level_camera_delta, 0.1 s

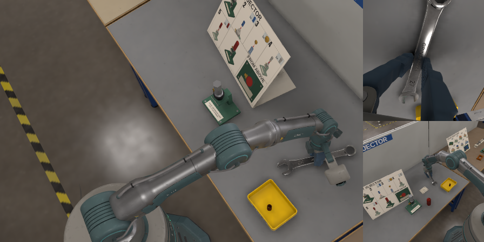R 239 1663 562, 4 98 -17, 19 -17 -97, 25. Base. Camera 1680, -14 90 41, 99 16 0

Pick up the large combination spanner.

R491469506500505500475 B500500500
